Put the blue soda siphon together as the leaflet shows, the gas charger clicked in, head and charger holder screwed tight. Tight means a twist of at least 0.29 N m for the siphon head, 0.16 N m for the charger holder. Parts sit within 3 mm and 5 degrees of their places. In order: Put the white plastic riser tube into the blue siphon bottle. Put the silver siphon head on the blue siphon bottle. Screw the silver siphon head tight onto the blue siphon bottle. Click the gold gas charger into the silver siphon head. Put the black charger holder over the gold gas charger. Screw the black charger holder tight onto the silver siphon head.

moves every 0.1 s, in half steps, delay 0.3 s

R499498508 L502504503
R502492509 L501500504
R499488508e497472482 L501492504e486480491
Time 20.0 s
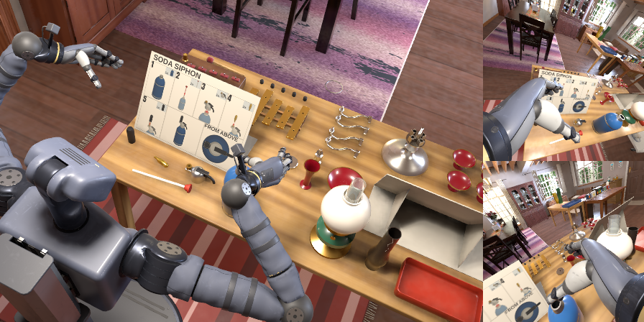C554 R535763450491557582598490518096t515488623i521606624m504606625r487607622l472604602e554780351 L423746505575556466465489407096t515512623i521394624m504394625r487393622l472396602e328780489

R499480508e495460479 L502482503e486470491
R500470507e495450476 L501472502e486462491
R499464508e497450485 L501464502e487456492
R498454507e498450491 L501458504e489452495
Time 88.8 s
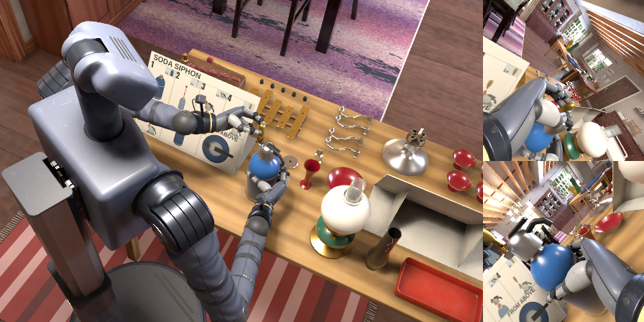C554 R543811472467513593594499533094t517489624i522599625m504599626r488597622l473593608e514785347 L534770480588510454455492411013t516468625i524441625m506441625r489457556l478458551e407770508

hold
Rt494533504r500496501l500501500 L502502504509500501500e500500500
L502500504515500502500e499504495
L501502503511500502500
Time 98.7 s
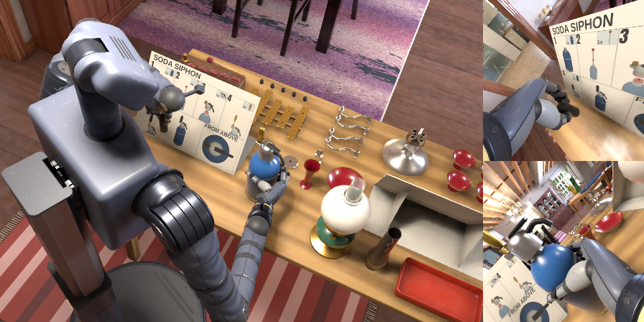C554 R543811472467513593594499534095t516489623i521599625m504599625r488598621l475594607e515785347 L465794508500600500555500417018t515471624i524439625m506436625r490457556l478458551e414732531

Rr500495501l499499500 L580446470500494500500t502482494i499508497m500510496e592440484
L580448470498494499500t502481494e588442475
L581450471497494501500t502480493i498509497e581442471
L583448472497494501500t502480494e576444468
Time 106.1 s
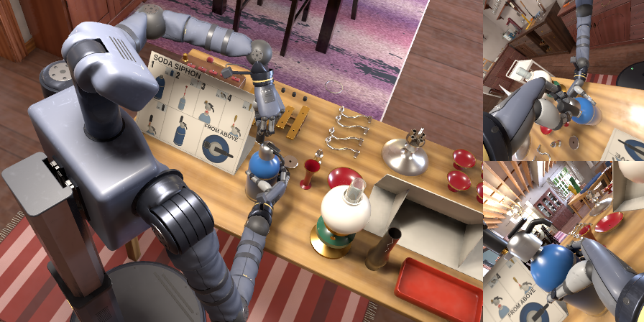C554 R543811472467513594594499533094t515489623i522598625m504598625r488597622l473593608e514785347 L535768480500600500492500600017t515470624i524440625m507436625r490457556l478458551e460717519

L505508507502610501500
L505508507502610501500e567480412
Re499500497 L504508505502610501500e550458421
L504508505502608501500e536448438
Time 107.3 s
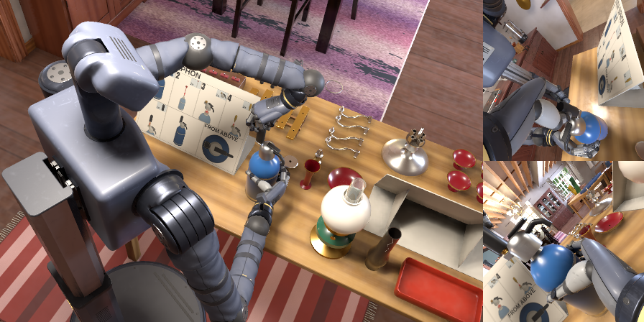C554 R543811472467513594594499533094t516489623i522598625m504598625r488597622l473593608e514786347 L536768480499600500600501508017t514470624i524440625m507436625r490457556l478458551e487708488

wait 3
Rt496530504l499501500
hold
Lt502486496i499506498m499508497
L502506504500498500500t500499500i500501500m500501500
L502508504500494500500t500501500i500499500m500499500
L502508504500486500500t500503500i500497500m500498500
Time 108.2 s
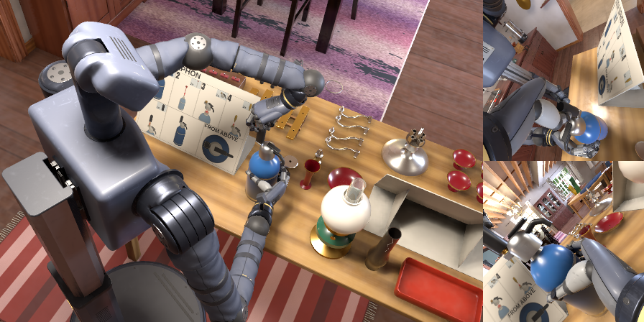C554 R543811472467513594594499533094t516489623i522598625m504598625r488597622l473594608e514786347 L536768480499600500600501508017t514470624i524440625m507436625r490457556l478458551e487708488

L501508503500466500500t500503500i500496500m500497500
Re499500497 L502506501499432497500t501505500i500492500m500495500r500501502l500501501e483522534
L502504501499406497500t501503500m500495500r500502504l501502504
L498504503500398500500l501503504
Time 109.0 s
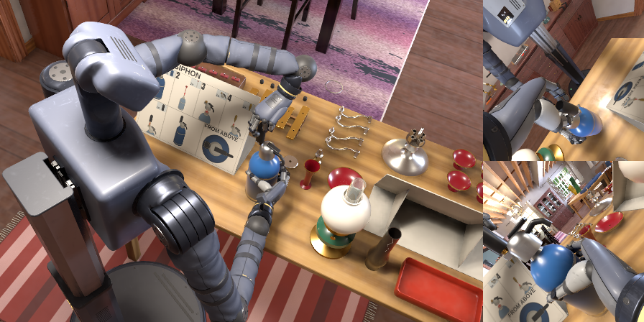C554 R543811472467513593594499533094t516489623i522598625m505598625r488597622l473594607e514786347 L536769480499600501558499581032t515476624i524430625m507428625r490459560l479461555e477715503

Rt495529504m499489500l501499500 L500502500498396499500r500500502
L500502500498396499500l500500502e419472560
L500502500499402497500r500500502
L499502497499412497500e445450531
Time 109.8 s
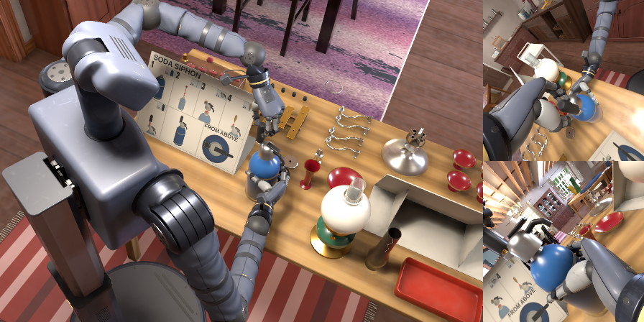C554 R543811472467513593594499533094t516489623i522598625m504598625r488597622l474594607e514786347 L536769480499600501430499571031t515476624i524430625m506430625r490459566l478461559e449704526

L498504499500444500500e503462490
L500506500501438503500e502508501
L502506501500430500500e506544506
L505502503501424498500e515556502
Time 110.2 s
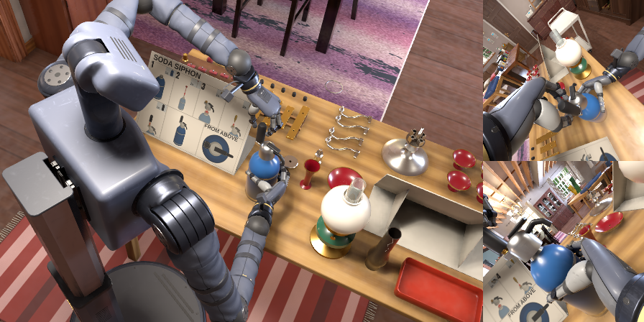C554 R543811472467513593594499533094t516489623i522598625m504598625r488597622l474594607e514786347 L536768480500600500404500528031t515476624i524430625m506430625r490459566l479461560e448693524

L505502503500412500500
L503504502500402500500
L504502500502398501500e572502451
L503504502502396501500
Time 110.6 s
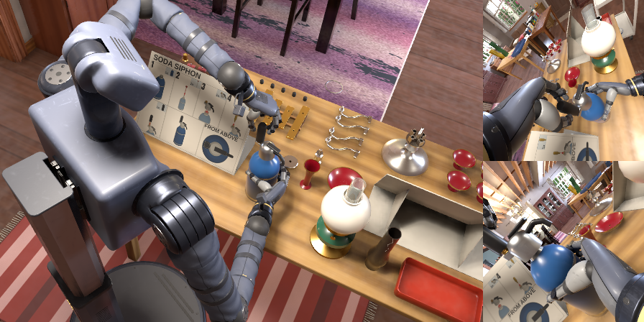C554 R543811472467513593594499533094t516489623i522598625m504598625r488597622l474594607e514785347 L536769480499600500402499479031t515476624i524430625m506430625r490459566l479461560e452703524

L502504504502396501500e573496438
L502504504501396503500e568492433
L501504503501396503500
L502504501501396503500e556512435
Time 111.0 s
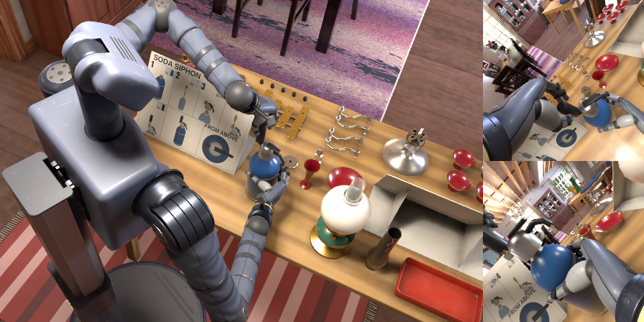C554 R543811472467513593594499534094t516489623i522598625m504598625r488597622l474594607e514786347 L536769480501600499444500417031t515476624i524430625m506430625r490459566l479461560e467704513

L501504503501396503500
Rl499500500 L499502502501406503500e537512448
L499504502499444502500
L501502503500482500500
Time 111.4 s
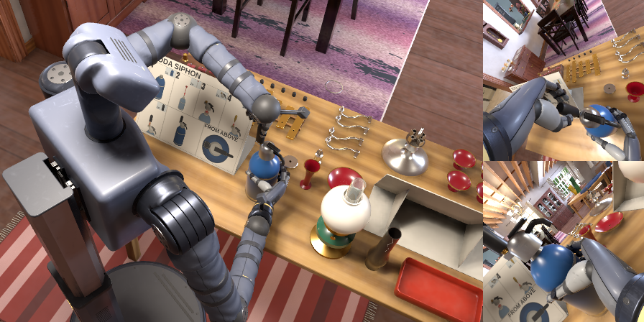C554 R543811472467513593594499534094t516489623i522598625m504598625r488597622l474594607e514785347 L537768480500600500529500404031t515476624i524430625m506430625r490459566l479461560e479708500

hold
Rt496529504l500498501
Lt500496500i499506500m500505500
L502504501500502500500t500491500
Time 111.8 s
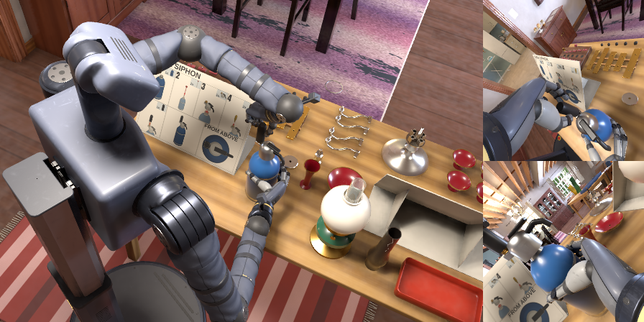C554 R543811472467513593594499534094t516489623i522598625m504598625r488597622l473594607e514786347 L536768480500600500551500414031t515476624i524430625m506430625r490459566l479461560e482709497

L502504501500504500500t500496500i500506500m500505500
L501502503500504500500t500501500i500505500m500505500
L501502503500506500500t501494498i500504499m500504498r500501499l500500499
L501504503500508500500t502480494i498509497m500509496r500500497l500500497
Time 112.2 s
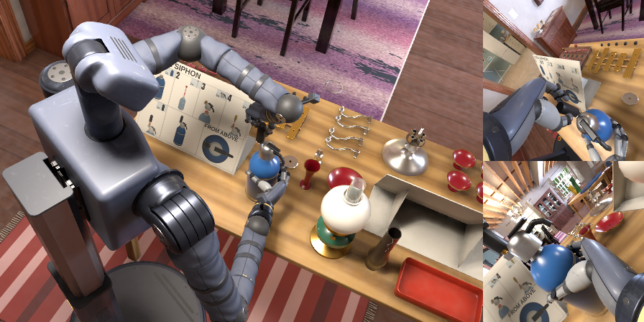C554 R543811472467513593594499534094t516489623i522598625m504598625r488597622l473593608e514786347 L536769480500600500550500414023t515472624i523435626m506434625r490459566l479461560e482709497

L502504501500518500500t503469488i498513494m500513493
L502502501500552500500t502471489i498512495r500500497e483460522
L502502501500586500500t502472489i498513495m499514494r500500497l501500498e469442538
L499502502499600502500t500480494i498508498m499510496l501499498
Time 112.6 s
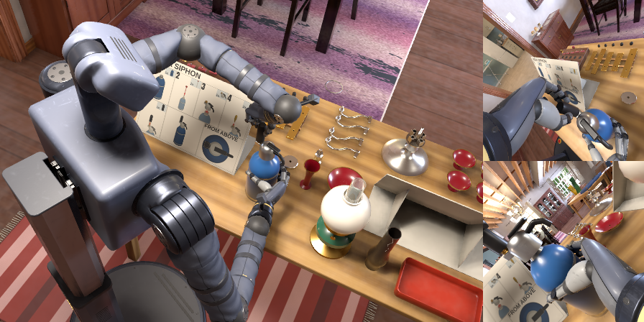C554 R544811472467513593594499534094t516489623i522598625m504598625r488597622l473593608e514786347 L536769480500600500543501410018t516471624i523439625m506436625r490459564l479461557e481708498

L498502503497602501500r500500497l501499498
L498502503498604499500t500479493i499510497m500511496r500500497l500500498
Rt495529504l501500500 L498502503500604500500t500477492l500500498
L498504503500602500500r499499497l500500498e429484559
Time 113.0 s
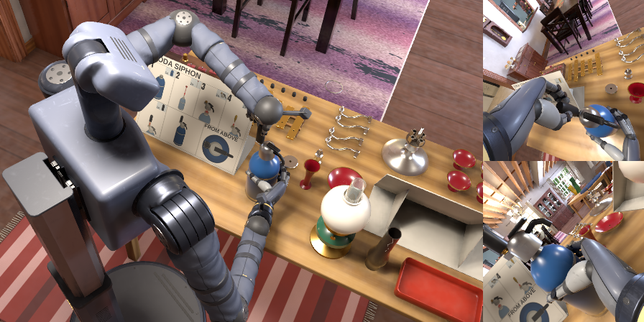C554 R543811472467513593594499534094t516489623i522598625m504598625r488597622l473593608e514786347 L537769479499600500474500403018t516470624i523438625m506436625r490459561l479460555e473700507

L500504504498602499500t500479493i498509497l500499498
L500502504497604501500
L500502504498600499500t499481494m500511496r500499498l500499499e437492537
L500504504498584499500l500499499
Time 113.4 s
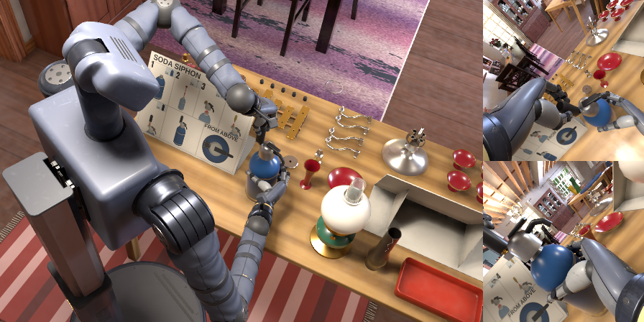C554 R543811472467513593594499534094t516489623i522598625m504598625r488597622l474594607e514785347 L536769479499600501419500442018t516470624i524439625m506436625r490459558l479460553e458698520

L500504504497570501500i498508497m500510496r500499499
L501504505497564501500t499482494r500498499
L503502506498562499500
L503502506498562499500
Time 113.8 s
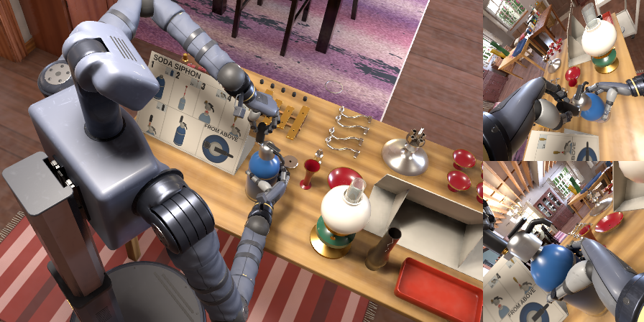C554 R543811472467513593594499534094t516489623i522598625m504598625r488597622l474594607e514785347 L536769479499600501400499507018t516470624i524439625m507436625r490458556l478458551e448697525

L504502505497562501500e501558505
L504502505497570501500e507590500
L503502506497580501500t500481493m499511495e523590488
L503504506499590502500
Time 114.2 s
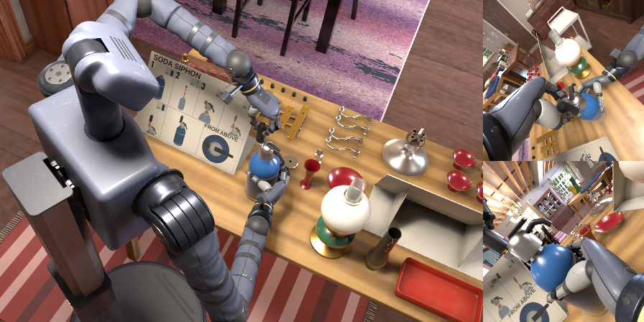C554 R543811472467513594594499533094t516489623i522598625m504598625r488597622l474594607e514786347 L536769479500600501415499553018t516470624i523438625m507436625r490457556l478458551e447705527

L502504504499598502500
L503502502499602502500t499480493i499510497m500512495
L503502502498604503500t499479493e587496433
L503504502498604503500e588478424
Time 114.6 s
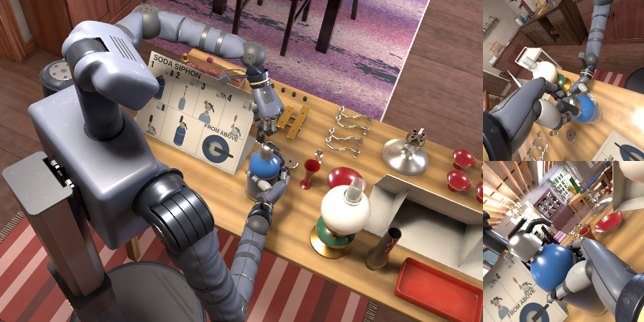C554 R544811473467513594594499533094t516489623i522598625m504598625r488597622l474594607e514785347 L535769480500600501471499596018t516470624i523438625m506436625r490457556l478458551e456719522

L503502502499604502500
L503502502499604502500i498509497
L504502500501604503500e564478412
L504502500502604501500t500481493e551464423
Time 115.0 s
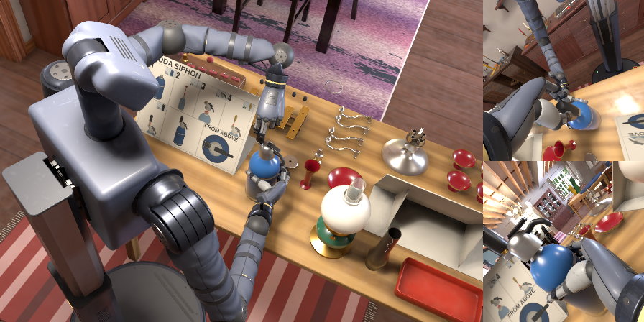C554 R544811472467513594594499533094t516489623i522598625m504598625r488597622l474594607e514785347 L536769480501600500547500588018t515470624i524439625m507435625r490457556l478458551e474718507

Re499498497 L503502499502604501500e538448434
L503502499501588503500e526452450
L502502501501548503500
hold
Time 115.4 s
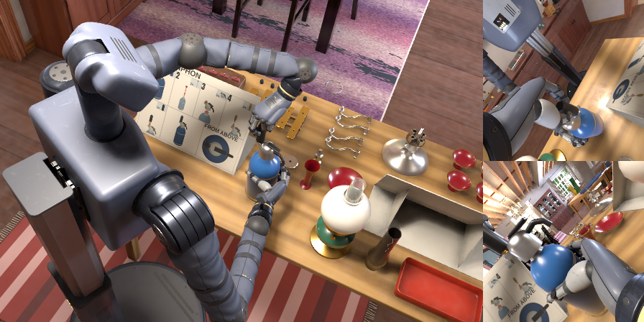C554 R544811472467513594594499533094t516489623i522598625m504598625r488597622l474594607e514786347 L536769480501600500596499529018t515470624i524439625m507435625r490457556l478458551e485711491

hold
L500502500
hold
hold
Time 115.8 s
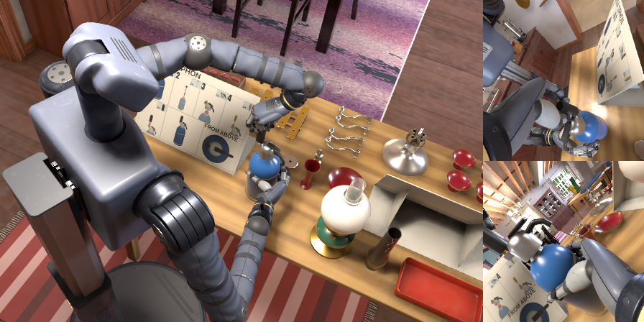C554 R544811472467513593594499533094t516489623i522598625m504598625r488597622l474594607e514786347 L536769480500600500600500508018t515470624i524439625m507435625r490457556l478458551e487709488

Lt500485496i499506498m499510496
Lt499487497i499505499m499509497
L500500500
Rt495528504m501489500r499496500l499499500 L501500498t500486496
L501502498
hold
Lt500484495i499506498m500510496
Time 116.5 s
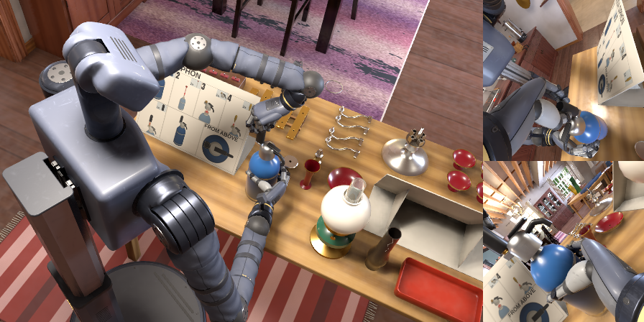C554 R544811472467513593594499534094t516489623i522598625m504598625r488597622l474594607e514786347 L536769480500600500600500508019t515471624i524439625m506436625r490457556l478458551e487709489

Lt500485495m500509496
L500502500500498500500t500494498i499502499m500504498
L500502500500496500500t500501500i500499500m500499500
L500502500500492500500t500502500i500498500m500498500
L502502501500484500500t500503500i500497500m500497500
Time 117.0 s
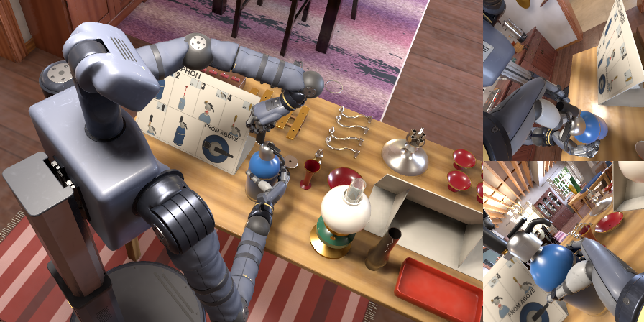C554 R544811472467513593594499534094t516489623i522598625m505598625r487597622l473593607e514786347 L536769480500600500600500509019t515471624i524439625m507435625r490457556l478458551e487709489

L502502501500454500500t500504500i500496500m500496500
L500502500498418499500i500493500m500496500r500502504l501502502e479520541
Rm499489500r500495501l501499501 L498504503498402499500t500502500i499494500m500498500l501502503
L497504505500398500500i499497500r500502507l501502506
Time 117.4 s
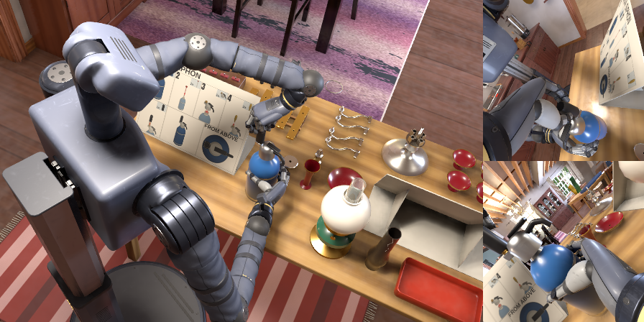C554 R544811472467513593594499534094t516489623i522598625m505598625r487597622l473594607e514786347 L536769479500600501596500527026t515474624i524435625m507432625r490457556l478458551e486710490

L500502504500396500500r500500504e438502584
Re497498498 L501502503498396499500i500501500r500500504l500501503
L500502500498398499500l500500502
L499504502498398499500r500500502l500500502
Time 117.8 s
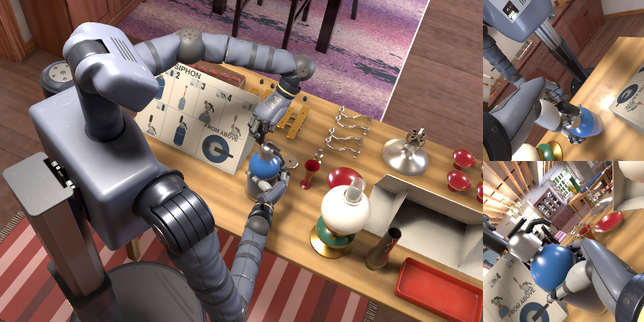C554 R544811472467513593594499534094t516489623i522598625m505598625r487597622l474594608e514786347 L536769479500600501551499586031t515476624i523430625m507430625r490459562l479461556e476714505

L499504502498396499500r500500502e417480568
L500502500499398497500
L500502500499406497500r500501501l500500501
L500502500498414499500e455438522
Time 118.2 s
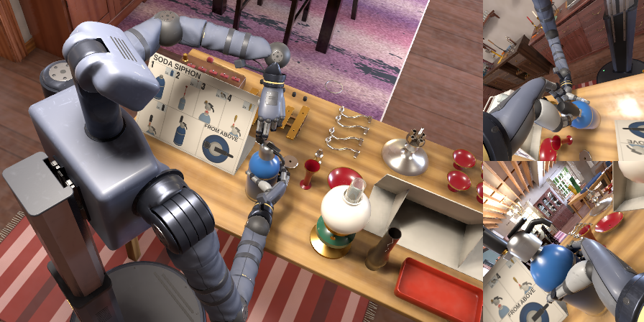C554 R544811472467513593594499534094t516489623i522598625m505598625r487597622l474593608e514786347 L536769479499600501476499597031t515476624i524430625m507430625r490459565l479461559e458712520

L502504501498422499500r500501501
Rt494528504i498479502r501496500 L502504501501434498500
L500504500500442500500
L500502500500446500500
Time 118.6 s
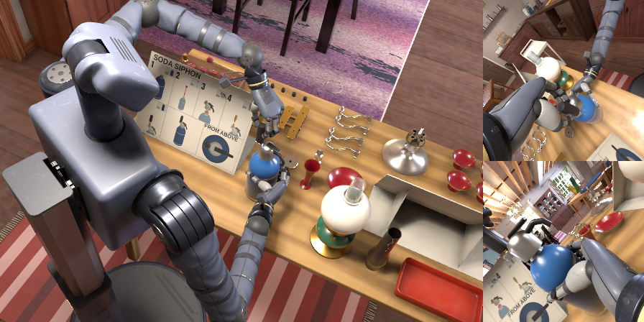C554 R544811472467513593594499534094t516489623i522598625m504598625r487597622l474593608e514786347 L536769479499600500426499567031t515476624i524430625m507430625r490460566l479461560e449700525

L500504500500446500500e507456483
L500504500499440502500e502506501
L502504501500436500500e503542511
L504502505501430498500
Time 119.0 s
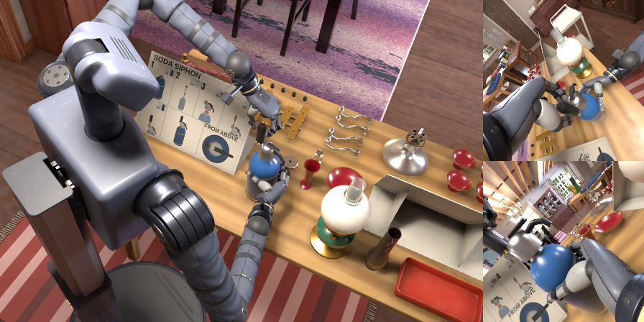C554 R544811472467513593594499534094t516489623i521598625m504598625r488597622l474593608e514786347 L536769479499600501405499530031t515476624i524430625m507430625r490460566l479461560e450688522

L504502505500416500500
L504502500500402500500
L504504500500396500500
L503504502502396501500e573502441
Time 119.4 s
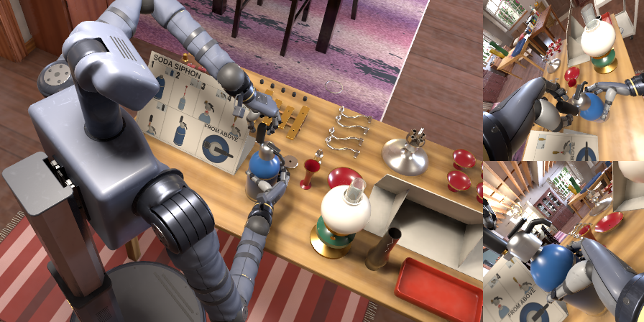C554 R544811472467513593594499533094t516489623i521598625m504598625r488597622l474593608e514785347 L536769479500600500402500480031t515476624i524430625m507430625r490460566l479461560e454695522

L501504503502398501500
L501504503502398501500e565506436
L501504503501396503500e559502434
L502504501501396503500
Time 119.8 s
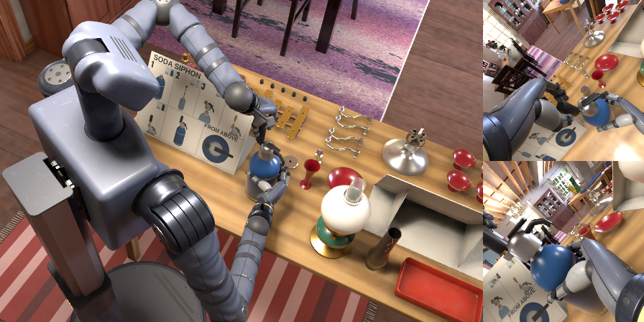C554 R544811472467513593594499534094t516489623i521598625m504598625r488597622l474593608e514786347 L536769479501600500452500412031t515476624i524430625m507430625r490460566l479461560e469697511

L502504501499396502500e540554454
L501504503499410502500
L498506503499450502500
R498514499497500501500
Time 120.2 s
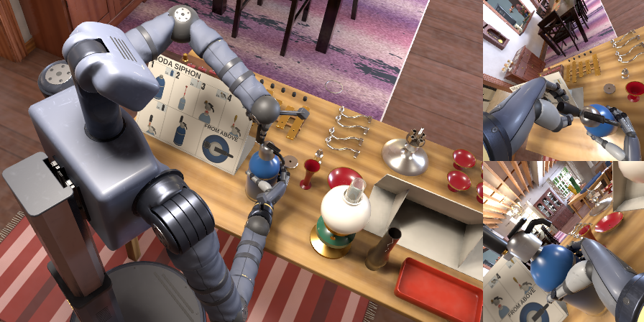C554 R544811472467513593594499534094t516489623i521598625m504598625r488597622l474593608e514786347 L536768479501600500528500404031t515476624i524430625m507430625r490460566l479461560e480704499

L499504502500498500500
hold
hold
hold
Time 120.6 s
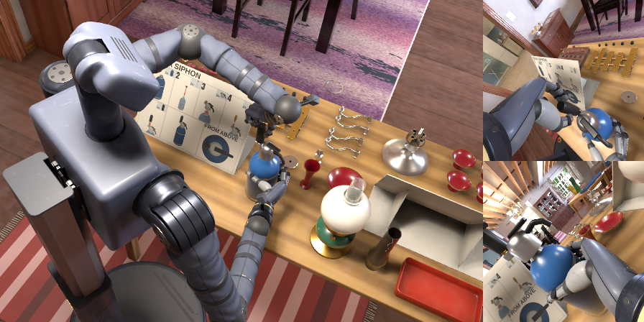C554 R544811472467513594594499533094t515489623i521598626m504598625r488597622l474593608e513786347 L536769479500600500549500413031t515476624i524430625m507430625r490460566l479461560e482708497

hold
L502504504
hold
Rt496528504r500495501
hold
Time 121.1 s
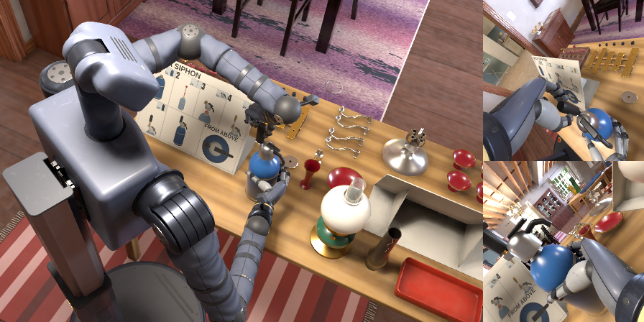C554 R544811472467513594594499533094t515489623i521598626m504598625r488597622l474593608e513786347 L536769479500600500549500413031t515476624i524430625m507430625r490460566l479461560e482708497

hold
L501502503500502500500t500496500i500505500m500505500
L501502503500504500500
L501504503500504500500t500496500i500505500m500505500
L499504502499506502500t500496500i500505500m500505500
L499502502499508502500t500499500i500504500m500501500
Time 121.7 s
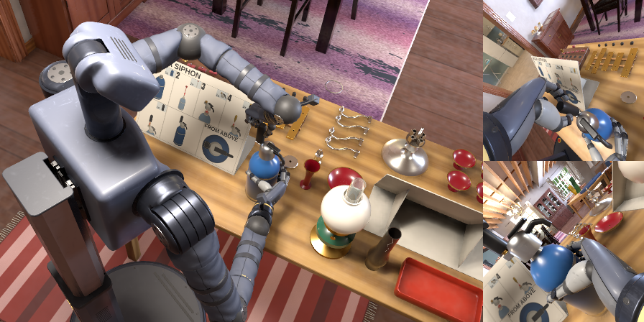C554 R544811472467513594594499533094t516489623i521598626m504598625r488597622l474593608e513786347 L536769480500600500547500412024t515473624i524434625m507434626r490460566l479461560e482708497

L502502501500514500500t500492498i499504499m499504498r500500499l500500499
L502504501500548500500t501483495i499507497m499508496r500500497l501500497e484468521
L502504501500584500500t501479493i499509496m499510495e470448536
L499504502500600500500t501482494m500509496r500500497
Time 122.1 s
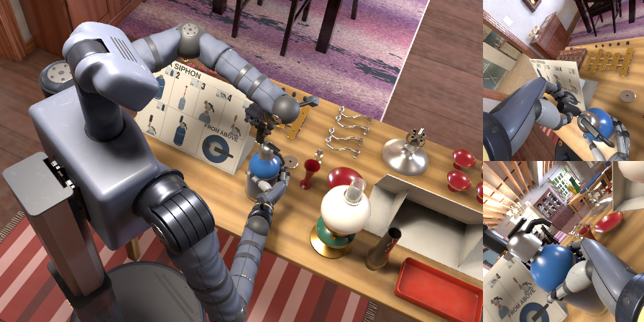C554 R544811472467513594594499533094t516489623i521598626m504598625r488597622l474593608e514786347 L536769480499600500541500409021t516472624i524437626m506435626r490460566l479461560e481707498

L499502502498602499500t501478493i498511497m500512496r500500497l501500497
L499502502498602499500t501474491i498513496m500513495
L499502502500602500500t502472489i497515495m500515494r500500497
L499502502500602500500t501473489i498514495m500514494r500500497l500500498e429486559
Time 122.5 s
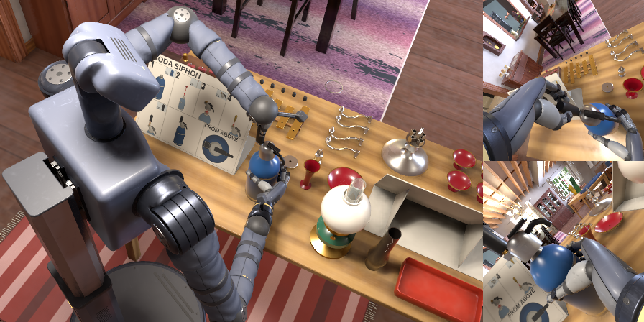C554 R544811472467513594594499533094t516489623i521598626m504598625r488597622l474593608e514786347 L536769479500600500464500407018t516470624i524438625m506436625r491460562l479461556e473699507

L499504502497602501500t501475491i498513496m499513495l500500498
L499502502497602501500t501477492i498512496m499512495r499499497e428492549
L499502502498600499500t501478492i498511496l500499498
L501504503498586499500t500480493m500511495
